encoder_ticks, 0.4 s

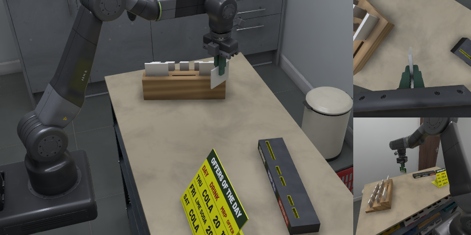R joints -18 41 57 0 82 -12, 647 124 214, 0 0 -100, 51 -86 0, 5. Torso joints 453. Base. Camera 195 -1114 1047, 18 77 -62, 96 -26 -4
1842,2516,2698,2051,2977,1908,5,453,0,0,2048

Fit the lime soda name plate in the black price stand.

1943,2563,2661,2046,2968,1555,0,453,0,0,2048
